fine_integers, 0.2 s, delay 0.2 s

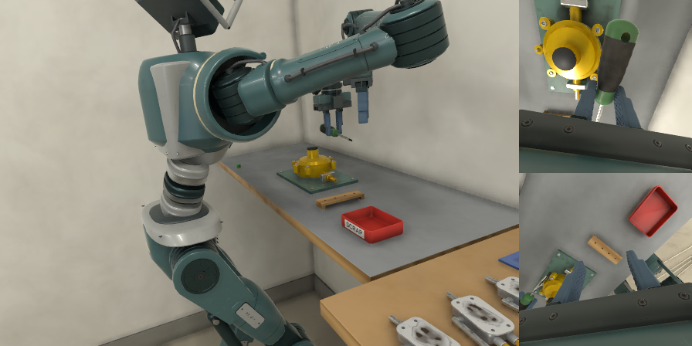R 379 -202 236, 0 -1 -100, -71 -71 0, 60. L 479 46 152, 0 -1 -100, 97 -22 0, 26. Base. Camera -233 -866 380, 41 87 -29, 88 -45 -11
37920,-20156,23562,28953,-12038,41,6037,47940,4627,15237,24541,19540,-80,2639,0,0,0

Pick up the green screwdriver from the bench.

37926,-20128,23614,28954,-12037,42,6037,47742,4703,15834,25347,18690,249,64,11,11,4
